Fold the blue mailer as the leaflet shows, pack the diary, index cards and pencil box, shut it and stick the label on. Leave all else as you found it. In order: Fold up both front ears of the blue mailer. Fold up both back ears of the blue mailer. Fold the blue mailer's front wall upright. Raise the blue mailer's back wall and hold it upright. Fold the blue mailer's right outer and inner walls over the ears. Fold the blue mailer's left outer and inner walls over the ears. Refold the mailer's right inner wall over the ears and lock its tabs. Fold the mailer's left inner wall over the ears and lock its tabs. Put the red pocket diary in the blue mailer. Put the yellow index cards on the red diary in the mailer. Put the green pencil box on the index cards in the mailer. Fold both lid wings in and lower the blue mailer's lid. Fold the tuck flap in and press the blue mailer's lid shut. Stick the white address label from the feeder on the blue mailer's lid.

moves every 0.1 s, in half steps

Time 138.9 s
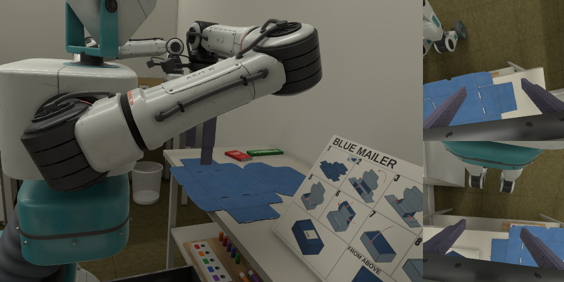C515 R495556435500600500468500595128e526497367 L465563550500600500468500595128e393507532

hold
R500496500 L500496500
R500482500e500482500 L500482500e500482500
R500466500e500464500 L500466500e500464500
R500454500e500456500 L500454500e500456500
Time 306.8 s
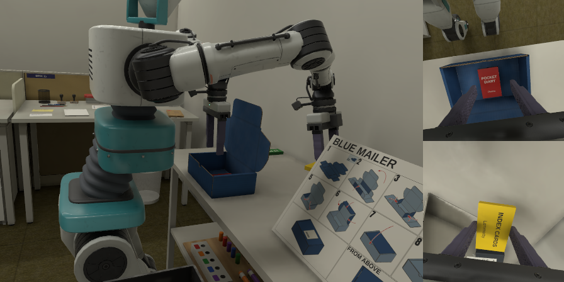C515 R592573479519597483570499571075e548488425 L506579523505600502460500592078e468489585

R445410498497464500500e483430458 L456496594503498492500
R435416498499464502500e481440457 L458500598503500492495
R421432498499466502500e480450456 L460500599506500492500
R409450497499466502500e481458462 L462500598506500492495
R401470498499466502500e483466468 L462500598505500493500
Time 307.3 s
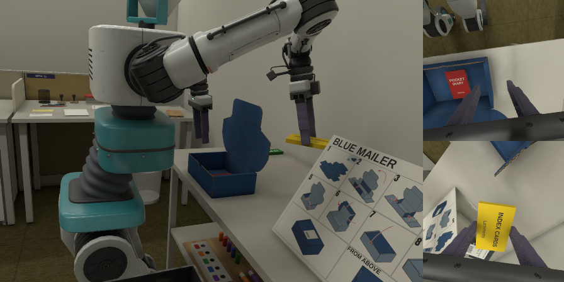C515 R572553478524596489542499591075e543471413 L494579550513599505460501591063e433495598

R396486502499464502500e485474477 L460500599505500493496
R393496503499464502500e486478485 L461500600507498493500
R393498503499466502500e487480494 L467502599507498493500
R393500503499466502500e488482499 L499506595506500492500
R392502504500464503500e488484506 L534512587506500492500
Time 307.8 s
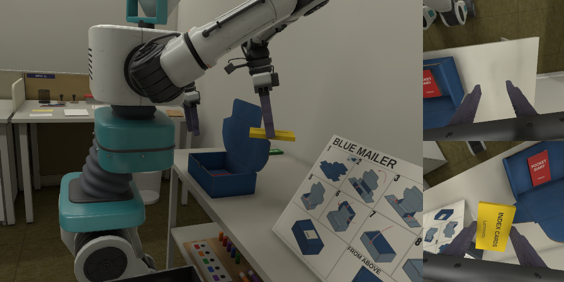C515 R543550478527596498509500600075e539465409 L487579576521597509459501591059e401510595

R394506508500464503500e488484521 L566516569506498492500
R397514518499466502500e489486539 L589518551506498492500
R411530540499466502500e494498567 L598518542506498492500
R433546560499466502500e499512585 L600518542504500491500e584478513
R460558577500464503500e504530588 L600520542504500491500
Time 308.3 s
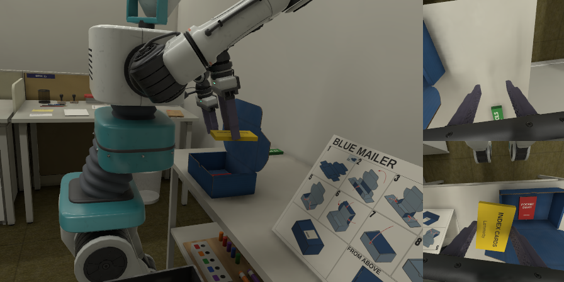C515 R517557486526596506476501597075e536463423 L509584592528595513459500591059e419503598

R483564586500466503500e506542582 L599520540504500491500
R496568588502478501500e501546582 L602518540505500489500
R500568586 L602518540505498489500
R500562583 L600518539504498491500
R502558577 L600518539503500490500
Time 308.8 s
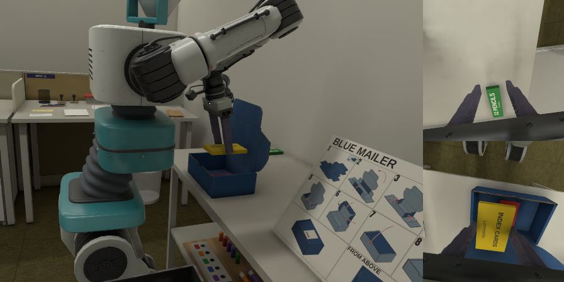C515 R515575509524597510460501592075e535475447 L536590603535592517458499591059e442502598

R504550567 L602518540504500488500
R504540554 L600518539505500489500e582518475
R504524530 L595516535504500491500
L589514534504498491500
L576514527503498492500
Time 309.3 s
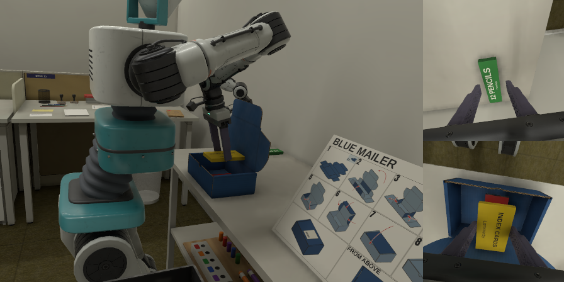C515 R515584520524597510460500592075e532483456 L562594615542588520458500591059e463509591

L561512521503500492500
L536506511
R499500502
hold
hold
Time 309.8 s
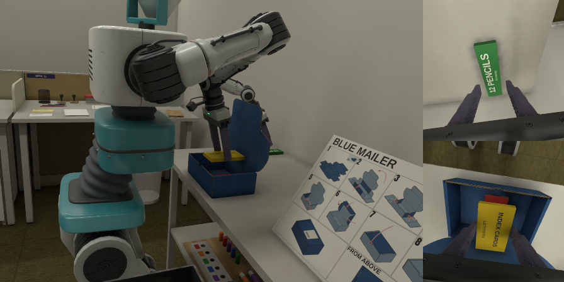C515 R515584520524597510460500592075e532483456 L570596618545587521458500591059e470513586

R495530497 L500524497
R489560495 L498546496
R491572496 L500548497
R497566498e511558513 L501536498500498500500e511514491
R500554500e520568499 L500520497
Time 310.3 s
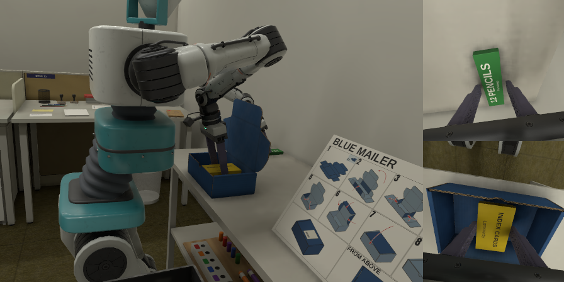C515 R513598520524597510460500592075e533493460 L569605617545587521457500590059e472518585

R503542500e514554498 L500506500
R500522500e507528497
hold
hold
R498506499499502502513 L500500500500500500495
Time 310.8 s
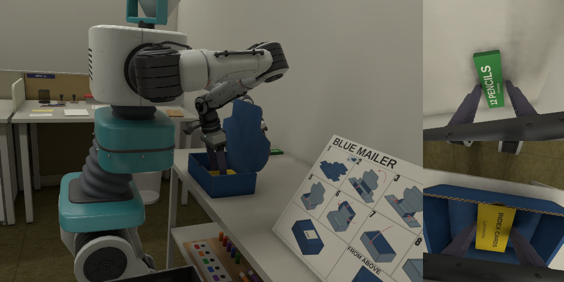C515 R514603520524596511460500592075e535500459 L569606617545587522457500590059e472518584

L500500500
hold
hold
hold
L500500500500500500495
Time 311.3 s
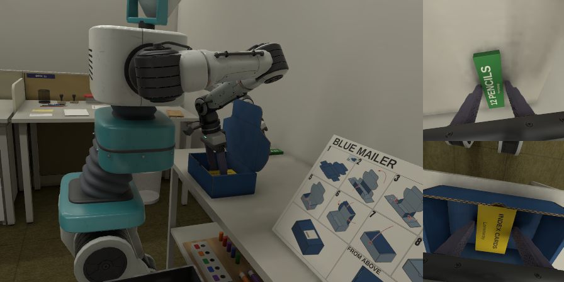C515 R514604520524597510461500592088e535501460 L569606617545587522457500590054e472518585

hold
L500500500500500500495
hold
R500500500 L500500500500500500495
hold
L500500500500500500495
hold
L500500500500500500504
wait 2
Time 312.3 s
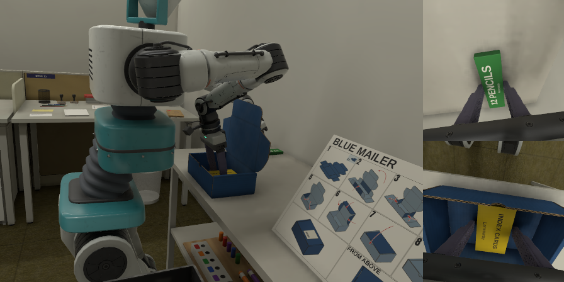C515 R514604520524597510461500592088e535501460 L569606617545587522457500590045e472518585

R500474500502506501500 L495470497500506500500
R500448500502516501500 L484442491500512500500
R500440497500526503500 L456438479500520500500
R501442496501532506500 L427454465500526500500
R505444493501534506500e503484492 L411468459498530499500e396466544
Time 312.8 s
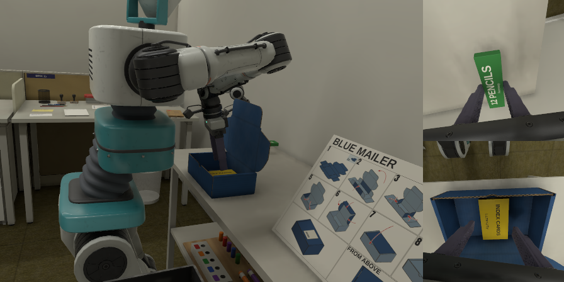C515 R514590519523597506481498598088e535495457 L558593612548586515473499596045e458510593

R508444489502536504495e504470483 L407476454497530500500
R514448480502536504500 L404480452499530502500
R518452474502536504500 L403482453499532502500
R524458470501536506500 L405482455499532502500
R526460467499534504500 L405482455499530502500
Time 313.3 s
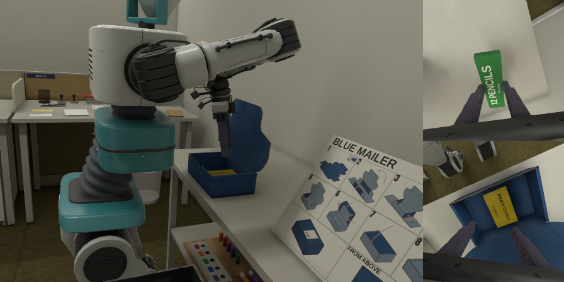C515 R519576512519598501516496599083e538487450 L532588599550586500502499600045e429507599

R526462467499534504495 L403480453499530502500
R526462467502536504500 L402480455499532502500
R526462467502536504495 L402482455499532502500
R525462464499534504500 L402482455499530502500
R526462467499534504495 L402480455500530500500
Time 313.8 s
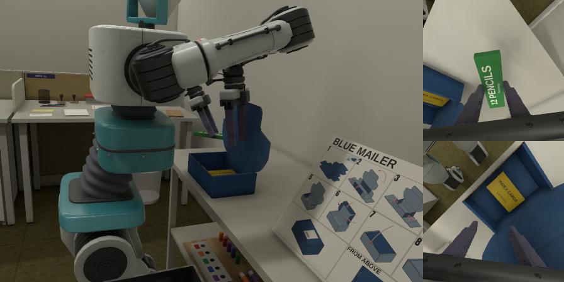C515 R526565503515599496548496588068e542482439 L505582586548587486530499595045e401510594

R526460467502536504500 L403482453500532500500e411524456
R526462467502536504495 L410484444499532502500
R526462467499534504500 L425484432499530502500
R529462469499536504495 L463490417498530503500
R531464473502536504500 L505496403498532503500
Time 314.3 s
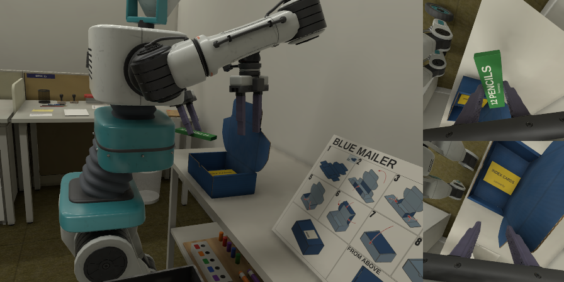C515 R532556495509599493573498568058e544477427 L487578570543587474553499585045e384515585

R540472482502534504495 L530500399499532502500
R547478492501534506500 L537500399498530499500
R551488504501534506495 L539500400498530499500
R548498512500532503500 L539500400500530500500
R529502508499520502495 L539500400500530500500e614474529
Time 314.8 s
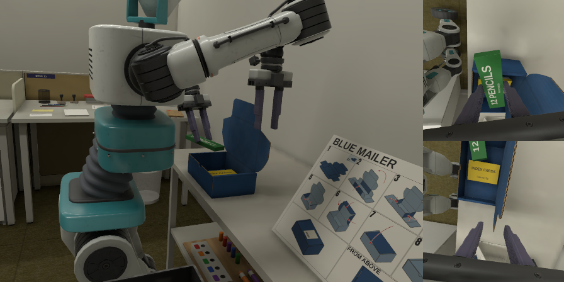C515 R546551494502600493592501539043e545478423 L498578539531587462578500563045e407509596

R508502503500506500500 L538498402498530499500e621470519
R500500500501500498495 L536500408498528499500
L535506419498526499500
R502500501500500500495 L535520447498522499500
L534528473498516499500
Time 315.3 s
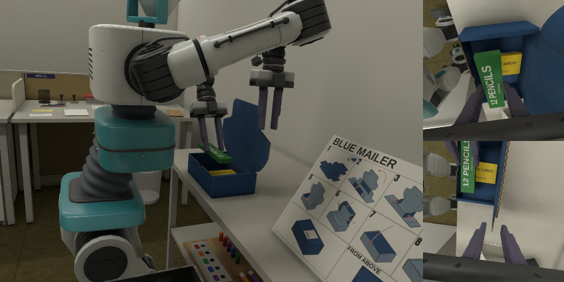C515 R546551494502600493592501538034e545478424 L507580519521587455590500543045e438504598

L520520489498508499500
hold
hold
hold
R500500500 L502500501
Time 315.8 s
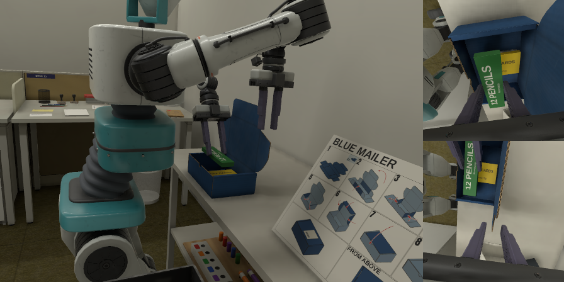C515 R546551494502600493592501538034e545478424 L510583518520586454592500540045e442505598

hold
R497498500
hold
hold
hold
L497528500
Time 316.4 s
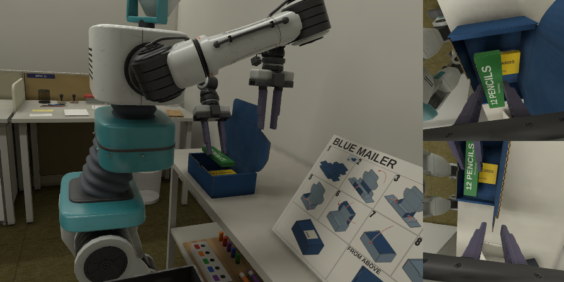C515 R546551494502600493592501538034e545478424 L510583518520586454592500540045e442505598

L496556502e511512498
L497562500e514516498
L499556502
R500500500 L500546500
L502536501501500498513
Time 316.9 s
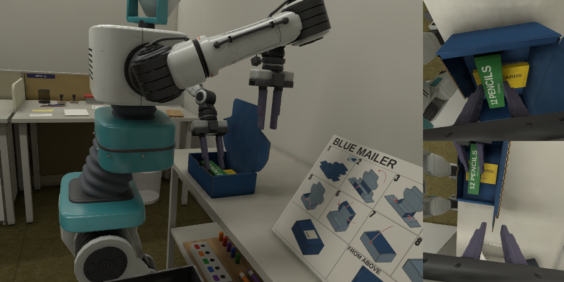C515 R546551494502600493592501539034e545478424 L509598518520586454592500540045e446510597

L500520500
L499512502502500501500
hold
hold
hold
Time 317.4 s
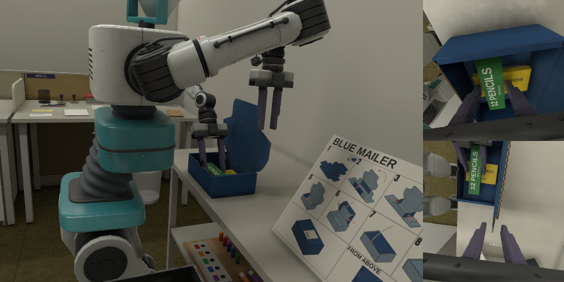C515 R546551494502600493592501538034e545478424 L509600518520587454592500540058e446511597

hold
hold
R526500498500502500500 L500472500
R554500496500504500500 L500438500502500501495
R572500495500506500500e503506500 L502412501504502501500
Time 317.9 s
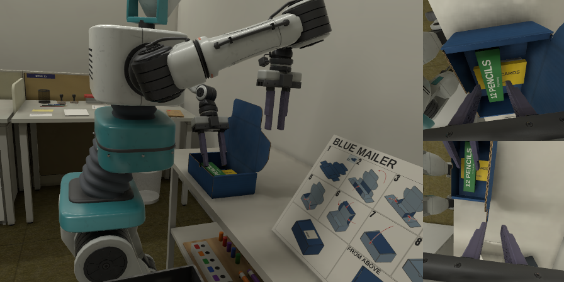C515 R553551494501600493593501537034e545479424 L509591518520587455592500540058e445508597

R579500495500508500500 L499402502506504502500
R584500496501510498500 L499396502506504502500e492450497
R585502494501508498500 L497396500505502503500e492454497
R579500495501508498500 L498396499505502503495e496456495
R571500496498508499500 L500396500503504502500e499456492
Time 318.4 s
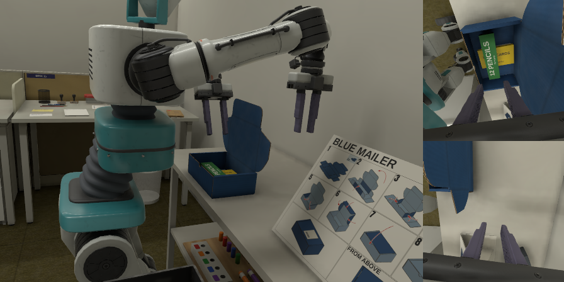C515 R576551492501600493596501528034e546483427 L509562519517590460593499537048e442496597

R561500497498506499500 L499396502503504502495e500456490
R548502497501504498500 L499396502505504503500e505458489
R527500497 L503396502505504503495e510456485
R510500500 L515404510505502503500e513460485
L539432532506502502494e523472485
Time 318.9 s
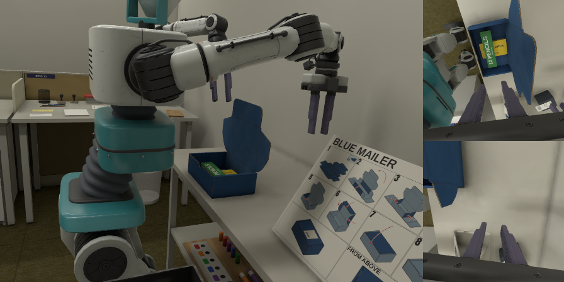C515 R584551492501600493597501526034e546486432 L511534521514592463594499535032e444484593

R500500500 L563462552506504502500e534486487
L579486565503504502500e541496487
L582500568503502502500e548500485
L582504568506502502500e550500481
L585504567507502500500e553498476
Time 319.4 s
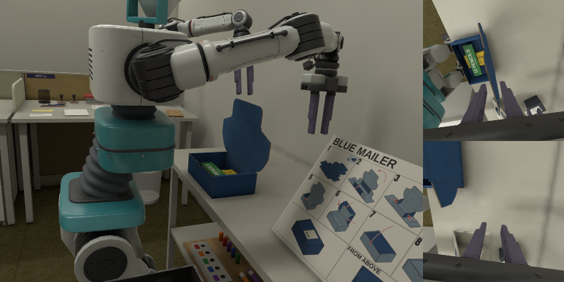C515 R584551492501600493597501526034e546486431 L532531539510594467595501531032e455482589

L586504568507502500500
L585504570507502500500
L585504570507502500500
L582506568507502500500
L572512561507502500500
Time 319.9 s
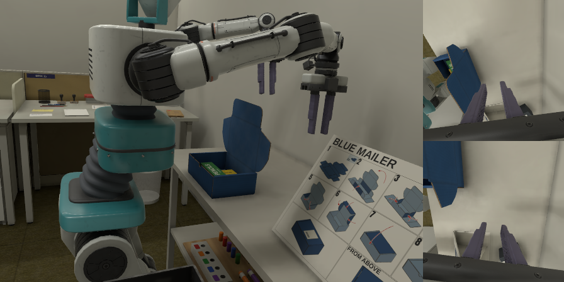C515 R585551492501600493597501526034e546486431 L555531557507595471596501529032e475483578

L562520551507500500500
L550532543507500500500
L534558529507502500500e534524470
L517580517507502500500e510528500
L507578510e496528517
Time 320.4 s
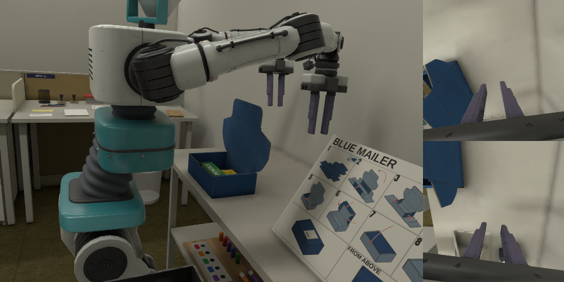C515 R585551492501600493597501526034e546486431 L564545565506597475596501527032e487490568

L502560504503500500500
L502530501503500500500
L500508500
hold
hold
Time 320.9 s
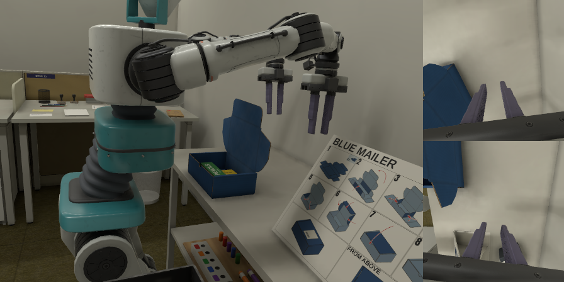C515 R584551492501600493597501526034e546486431 L564551565506597477596501527032e486493570

L502500501 B498500501
B488500506
B474500514
B460499522
R494496501 B450499527
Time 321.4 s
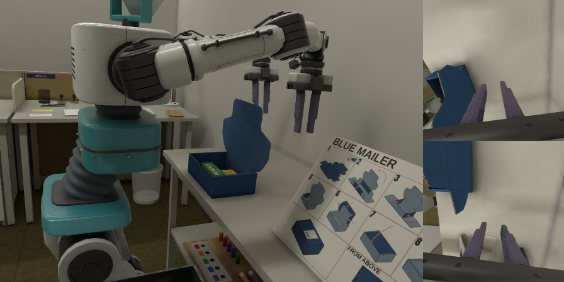C515 R571551494501600493595501531034e538486431 L547551566507597477595501532032e473493567

R497498500 L497498500 B446499529
B448499528
B455499524
B467499518
L504502498 B482499510
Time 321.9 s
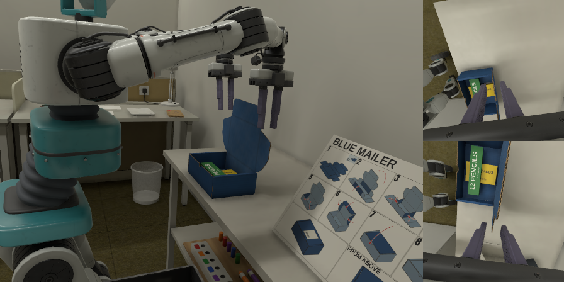C515 R545550495502600494592500539034e517486430 L514551565510597478592500540032e438493559

hold
hold
hold
hold
R498498499
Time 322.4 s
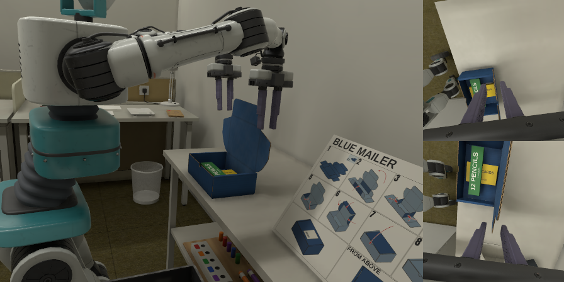C515 R545551495502600494592501539034e516486429 L515551565509597478592500540032e437493558

hold
hold
R503528492 L507526490
R505556486499502502500 L512554479499500502500
R505564489 L512562479
R503552495 L508550486
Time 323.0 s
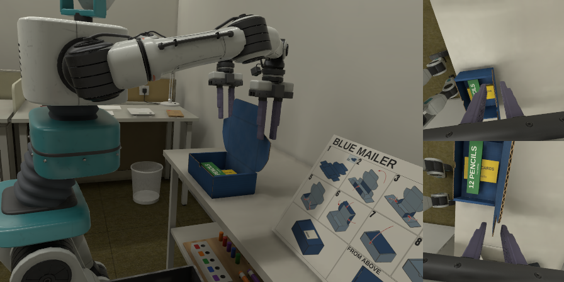C515 R546560493501600493592502539034e518490428 L517560561508597477592502540032e438497558

R500528497 L502528494
R498508499
hold
R500500500500500500466 L500498500500500500468
hold
hold
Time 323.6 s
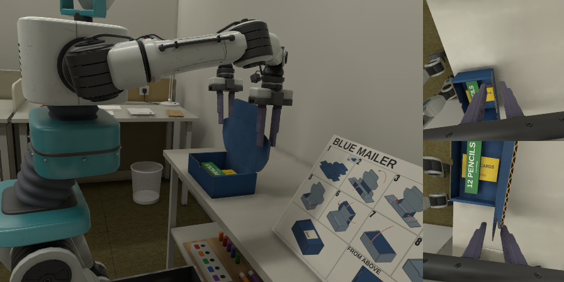C515 R546564492501600493592502539034e519491427 L517564560508597477592501540032e438499559

hold
hold
hold
hold
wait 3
R502500501 L502500501
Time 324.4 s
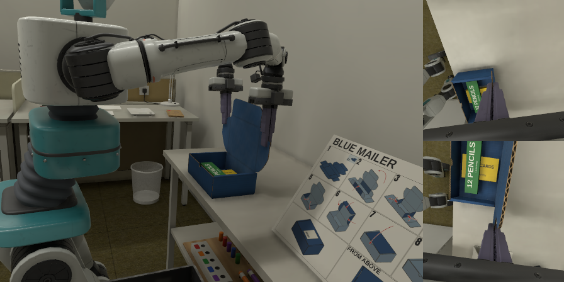C515 R546564492501600493592501539002e519491427 L517564560508597477592501540002e438499559

hold
hold
hold
R494504498500516500500 L495506497501484498500
R490508497500532500500 L489510495501468498500e462486532
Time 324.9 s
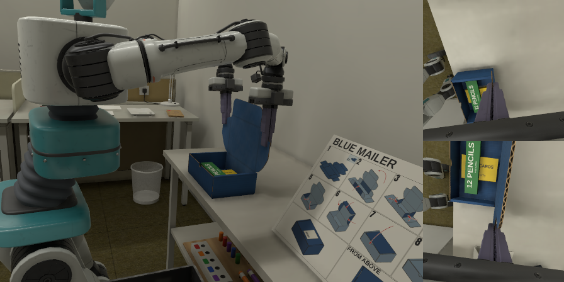C515 R546564492501600493594502534002e519491427 L517564560510597478589501545002e437499560

R487510498498538499500 L487510494500464500500
R487510498500540500500 L489510492499462502500
R486510500500540500500 L490510490499462502500
R486510500500538500500 L490510490500462500500
R487510501499538502500 L491510489499462502500
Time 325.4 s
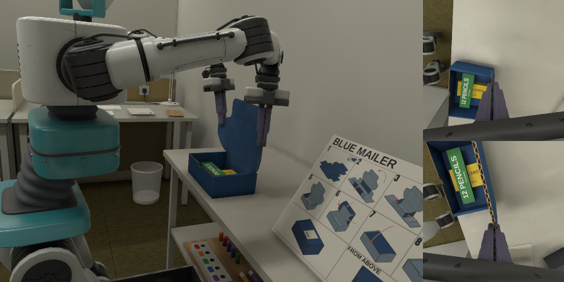C515 R542564491500600493600500499002e519490425 L514564558518597484568499573002e427495566

R486510502499540502500 L491510489499462502500
R488510504499540502500 L492510487499460502500e484482506
R488510504499538502500 L492510487499460502500
R487510505499538502500 L492510487499462502500
R487510505499540502500 L493510485499462502500
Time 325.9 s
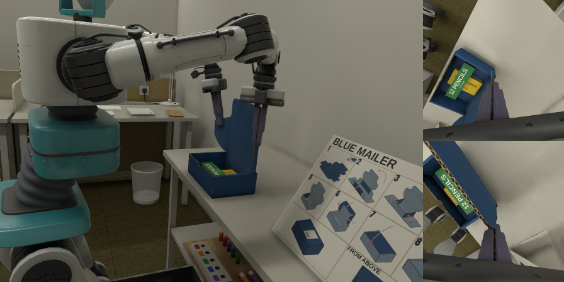C515 R538564492498600494593500464002e519489425 L512564555523597491537499593002e422490568

R488510506499540502500e497494505 L495510487499462502500
R490510507499538502500 L496510485499464502500
R489508509499538502500 L496508485499462502500
R490506507499536502500 L498506486499464502500
R494506505499524502500 L497506490499480502500
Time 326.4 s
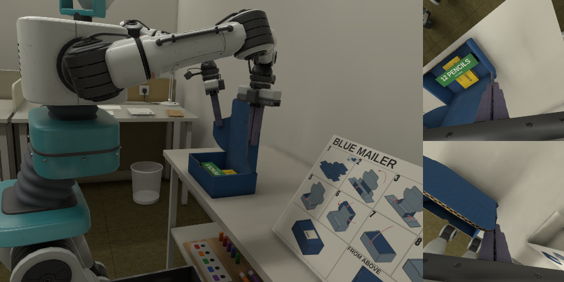C515 R535564494497600496575500434002e518487425 L511564551526597500502499600002e421486567

L499506494499494502500
L500506497
hold
R499506502500502500500 L500506497499498502500
R493504503502516497500 L496504492500484497500e498486496
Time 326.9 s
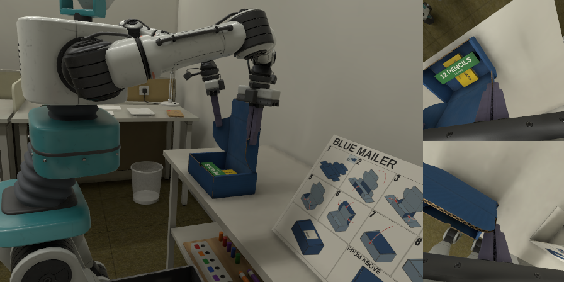C515 R535564494497600496571499429002e518487425 L511564551526596501497499600002e421486567

R485504504505530493500 L492504484502472494500
R482504505506534492500 L491504481503466490500
R484506506507534490500 L493506483501466488500
R484506506508534489500 L493506483502468487500
R482508505509532487500 L492508484502470484500
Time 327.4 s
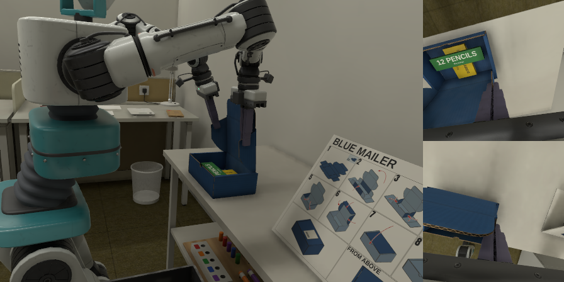C515 R530565496505600502548499412002e518482422 L509565547534593513469499595002e419480566

R480512501513526482500 L487512484503474478500
R477516498515520476500 L482518485507480473500
R476520495515514472500e483460493 L478522487509486470500
R476522493516508470500 L476524488509492470500e485536521
R477524491515504469500 L478526489512498469500e490552525
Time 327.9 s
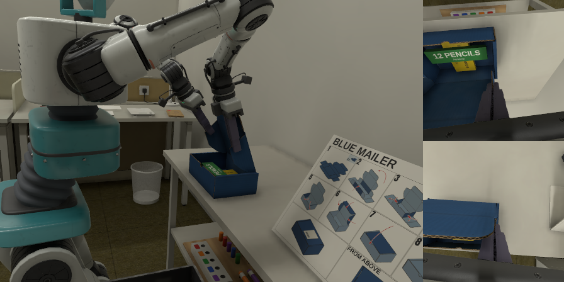C515 R524571495533593515533504406002e514473419 L503570542557577527454503589002e415483569

R480526491513500468500 L480528493514500470500e498560520
R481528489511500466500 L483530493514502470500e493580524
R483530490511500466500 L485532494514502470500e492600521
R486530492513500468500e500538549 L485534497515500469500e492606514
R489532495513500468500e518572544 L488534496515500469500e491604506
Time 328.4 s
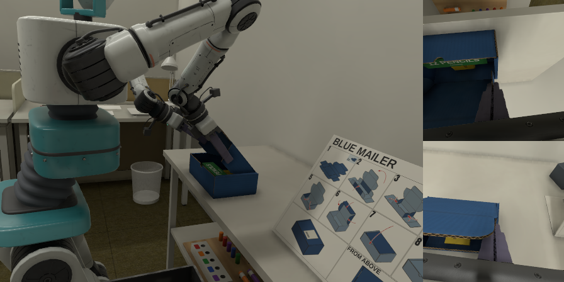C515 R519578492558578525535504407002e510473430 L498578540577554534457504590002e413506575

R491532496514500466500e518592547 L490536497515500469500e486608500
R491530499512498469500e512594542 L491532499514500470500e480600493
R494518501508498481500e504560525 L494520501508500481500e485562494
Re501520506 L499508502503500495500
hold
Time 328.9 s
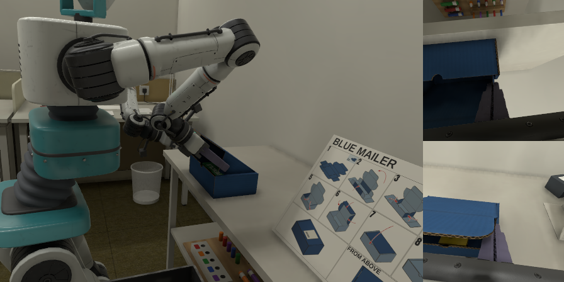C515 R517584491572561532537504407002e512491439 L496584540586533538458505591002e410526574

hold
R500498500501500498514
hold
hold
hold
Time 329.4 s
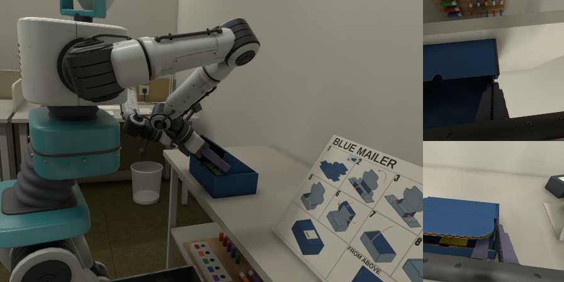C515 R517584492573561532537504407016e512491439 L496584540586533538458504591002e410526574

R497498498499500502500
R480486483495500511500e515500472
R468472465491498520500e525486444
R485462448487498525500e527456414
R509452443485498528484e523440384
